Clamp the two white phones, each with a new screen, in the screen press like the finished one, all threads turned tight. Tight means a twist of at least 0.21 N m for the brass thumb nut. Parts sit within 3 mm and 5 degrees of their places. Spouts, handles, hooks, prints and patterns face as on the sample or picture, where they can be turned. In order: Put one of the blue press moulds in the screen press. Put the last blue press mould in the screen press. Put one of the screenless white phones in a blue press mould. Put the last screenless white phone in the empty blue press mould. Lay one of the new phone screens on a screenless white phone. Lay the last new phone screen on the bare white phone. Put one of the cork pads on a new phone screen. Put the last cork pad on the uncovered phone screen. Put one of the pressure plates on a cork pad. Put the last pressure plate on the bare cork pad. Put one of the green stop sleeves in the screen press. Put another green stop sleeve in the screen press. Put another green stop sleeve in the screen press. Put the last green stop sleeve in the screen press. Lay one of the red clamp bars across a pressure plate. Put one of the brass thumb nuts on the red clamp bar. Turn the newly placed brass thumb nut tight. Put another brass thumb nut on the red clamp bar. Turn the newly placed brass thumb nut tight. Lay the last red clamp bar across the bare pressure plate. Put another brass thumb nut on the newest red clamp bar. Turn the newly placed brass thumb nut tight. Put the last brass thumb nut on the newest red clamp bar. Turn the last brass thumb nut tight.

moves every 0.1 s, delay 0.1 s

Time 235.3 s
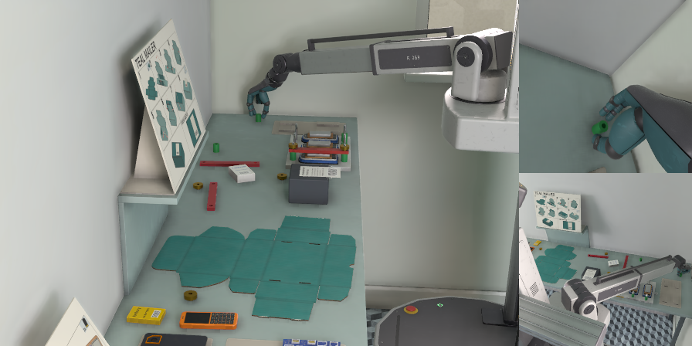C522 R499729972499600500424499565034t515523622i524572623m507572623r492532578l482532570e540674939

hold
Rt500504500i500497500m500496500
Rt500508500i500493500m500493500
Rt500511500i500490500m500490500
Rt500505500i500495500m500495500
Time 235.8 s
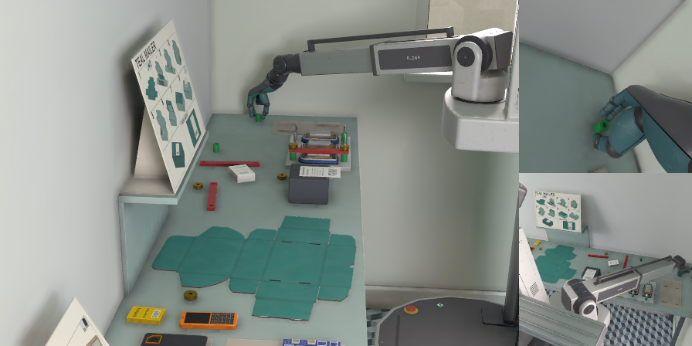C522 R499730972499600500424499565025t515528622i524568623m507567623r492532578l482532570e540675939

Rt500504500i500495500m500495500
Rt500503499m500498499
Rt501509497i499495499m500495498r500499496l501500498
Rt501510496i499496499l501499496
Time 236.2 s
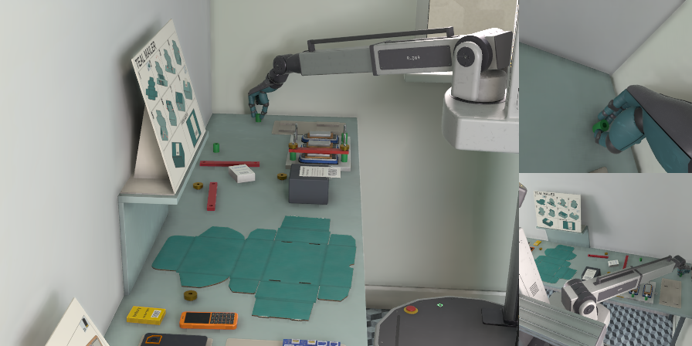C522 R499730972499600500424499565015t515532622i524562623m507563623r492532578l482532570e540675939

Rm499495498r500499496l502499496
Rt500508497i500496499m499493498r500499496l502499496
Rr500499496l502500496
Rr500499496l501499496
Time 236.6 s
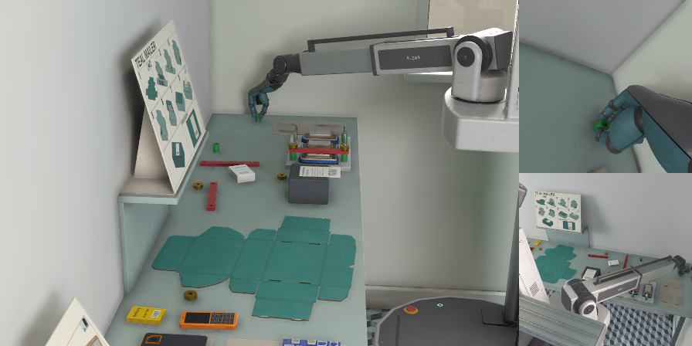C522 R499730972499600500424499565012t516535621i523561622m506563623r492530574l483531566e540675939

Rr500499496l501499496
Rr500499496l500499497
hold
R500500499t499508497r500499496l500501498
hold
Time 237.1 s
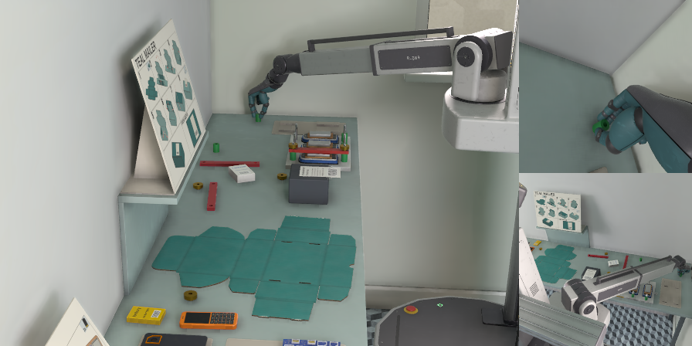C522 R499730972499600500424499565012t516534621i524560622m506562623r492529569l484530560e540675939

Rr500500496
R500500500r500500496l500501499
hold
R500498500
R500491500
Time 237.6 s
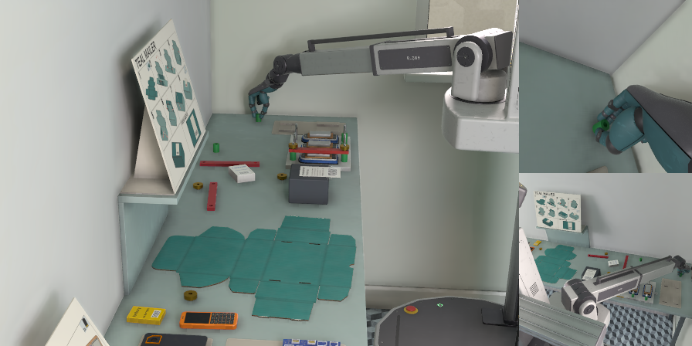C522 R499730972499600500424499565012t515534621i524560622m506562623r492528565l483531557e540675939

R500481500500501500500
R501468497500505500500
R503458492500509500500
R509456482500513499500
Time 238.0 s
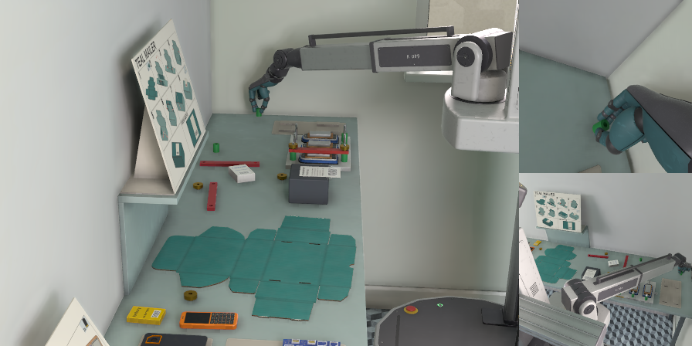C522 R500722972499600500426499567012t515534621i524560622m506562623r492528565l483531557e541668938

R515460471500516499500t499509497i499496499m500493497r500501498
R520471461500519500500t500511497m500492496
R523481455500521500500t500512496i499495499m500491496
R525489452500522499500
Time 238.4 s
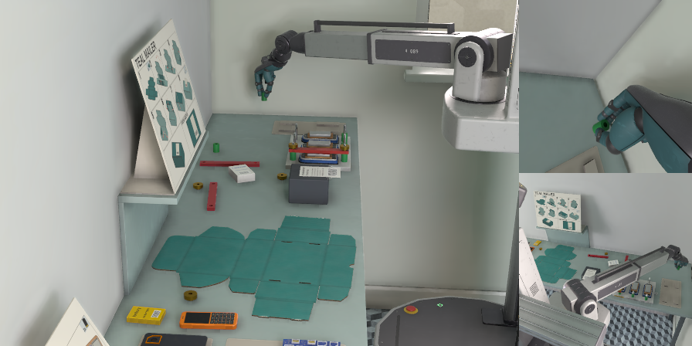C522 R505707961499600500443499582012t515534621i523559622m506562623r492529564l483531557e543654924

R525495451500522499500
R525499451499522499500
R526501450499522499500t500510496i499497499m500493497
R526503451500521499500t500509498i500498500m500494498
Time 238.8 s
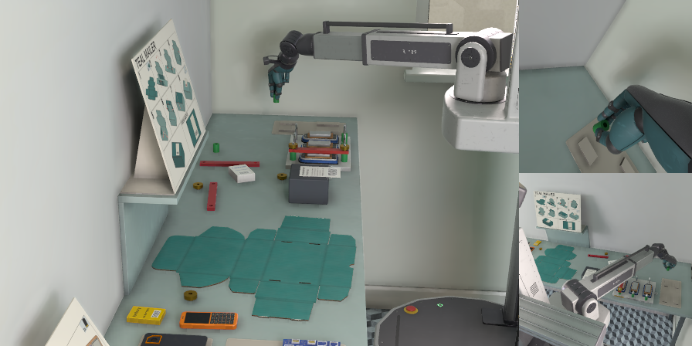C522 R516703941499600500471500596011t515534621i523559622m506562623r492529564l483531557e548651901

R526505451500520499500t500508498
R524507454499517499500i500499500
R521510459499515499500t499506498m500495498
R514514472499510499500t499504498i500501500m500496498r499500499l501500502
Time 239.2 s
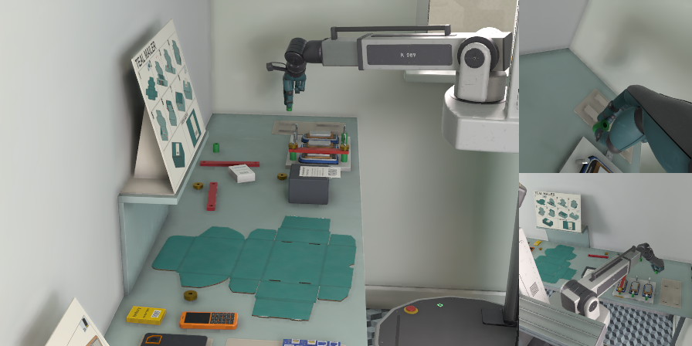C522 R526705921499600501499499600012t515533622i524559622m507562623r492529564l483531557e553652881

R508515484499506499500t500503499m500497499r499500501l501500503
R503510494t500502499i500502500m499498499r499500503l500500505
R500504498t500504499i499500500m499497499r500501503l500500505
Rt500506498i500498499m499496498
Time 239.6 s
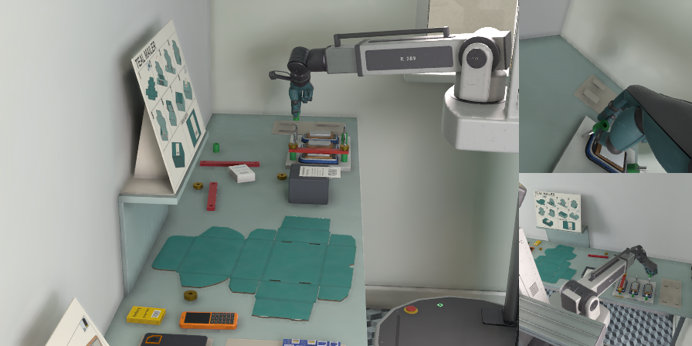C522 R531709912499600500509500600013t515533622i524560622m507562623r492529566l483531558e554656874

R499501500500500500500t501509498m500494498r500500498l501500500
Rt501509497i500497499r500500496l501500498
Rm500494498l501500497
Rt500508497r500500496
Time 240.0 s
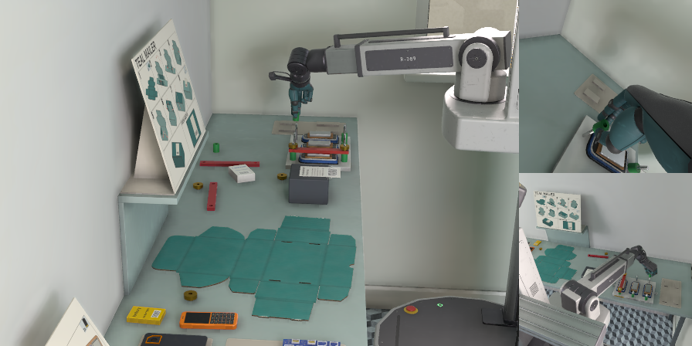C522 R530710912499600500509500600012t516534622i524560622m506562623r492530567l483531560e554656874

R499503500501500498500l501500499
R499505499501500497500m500493497l501500499
R499506499501500498500
R499506500
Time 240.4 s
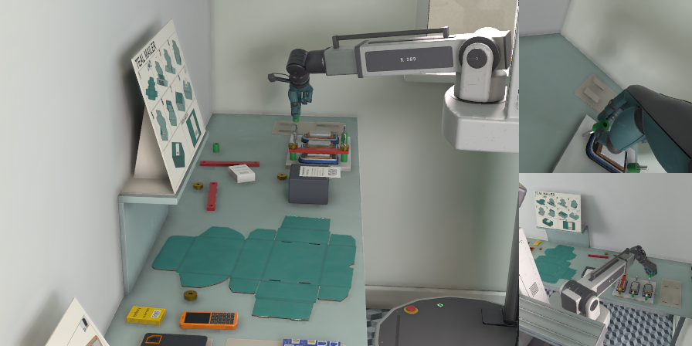C522 R530711912502600501509499600012t516534621i524560622m506562623r492529565l483531557e553657873

R499506501
R499506501
R500506500t500509497i499497499
R499500500t500512496i499496499
